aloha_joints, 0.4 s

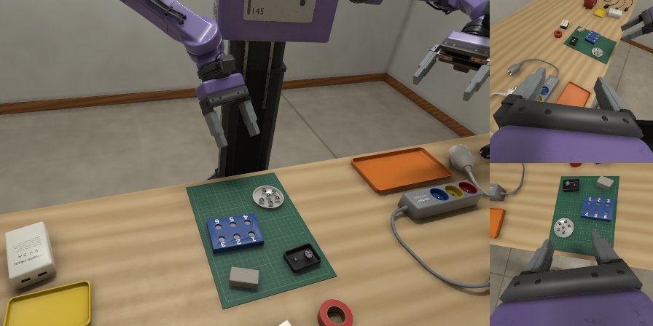R joints 123 58 40 130 36 41 58, 503 -156 132, 59 32 -74, 46 -89 -2, 73. L joints 150 94 33 120 -47 -52 151, 504 270 254, 50 -66 -56, -83 -55 -8, 94. Torso joints 749. Camera 1085 -268 543, -76 17 -63, 15 98 9
[2.619, 1.633, 0.574, 2.086, -0.821, -0.915, 2.629, 1.00, 2.152, 1.006, 0.698, 2.272, 0.625, 0.713, 1.007, 0.78, 0.749]

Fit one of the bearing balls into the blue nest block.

[2.619, 1.632, 0.574, 2.086, -0.820, -0.914, 2.628, 1.00, 1.917, 0.730, 0.820, 2.089, 0.497, 0.783, 1.210, 0.74, 0.749]
